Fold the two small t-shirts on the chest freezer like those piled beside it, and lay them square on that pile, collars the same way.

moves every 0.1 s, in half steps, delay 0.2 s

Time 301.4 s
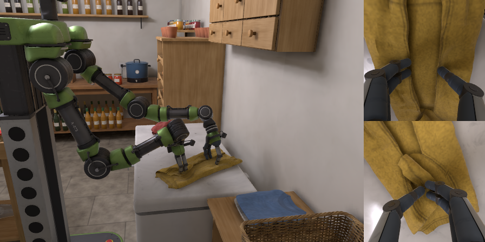C519 R501652520518598506534499406000t500493646i512509646m488510646e417627483 L541655548502600502549501413050t500534645i512467646m488467647e445595575

R498496500i500495500m500495500
R498494500i500495500m500495500
R498488500i500494499m500494499
R498484498t500508497i500495498m500494498
R500482498t500518490i500487493m500487493
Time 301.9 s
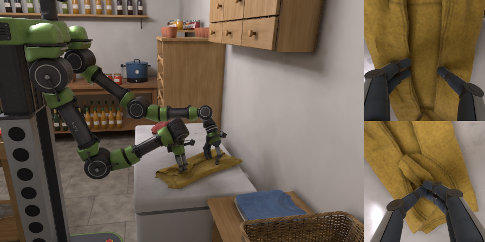C519 R501651520518598506534499406000t500496647i512505648m488505648e417626483 L541655548502600502549501413050t500534645i512467646m488467646e445595575

R500482498t500527482i500480488m500480488 Lm500500501
R500482498t500528480i500478487m500478487
Rt500525482
Rt500523484i500480489
Rt500522485m500481489 Lm500499500
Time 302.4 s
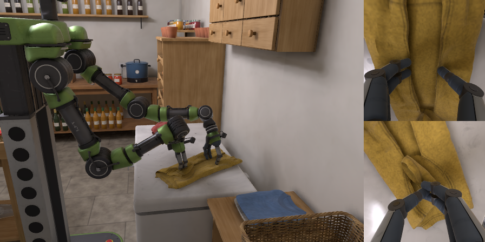C519 R501648519519598506534499406000t500502643i512502645m488502645e419626484 L541655548502600502549501413050t500534645i512467646m488467647e445595575

hold
Rt500492502i500503501m500502501
hold
Rt500494502m500502501
R498498502500498500500t500493502i500505501m500505501
R499496504500494498500t500484502i500514501m500514501
R503494507500490498500t500477502i500521501m500520501 Lt500500501
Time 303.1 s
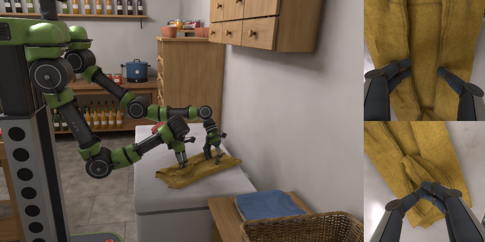C519 R501648519518598506534499406000t500498644i512503646m488503646e419626484 L541655548502600502549501413050t500534645i512467646m488467647e445595575

R505492507501488496500t500479500i500521500m500521500
R506492509503486496500i500514500m500514500
R506492509503484494500
R508492512503482494500t500498500 Lt500501500
R510494512501482494500
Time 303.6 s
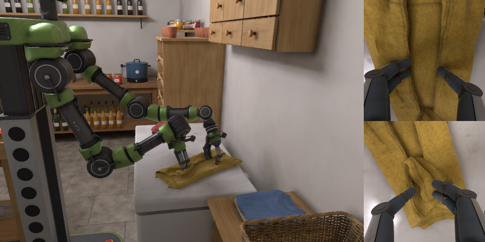C519 R502647520520598508541499409036t500473645i512526647m488526647e420625484 L541655548502600502549501413050t500534646i512467646m488467647e445595575

R513496515501486496500 Lt500501499
R515500517
R517502519 Lm500500499
R519502520
R515502517
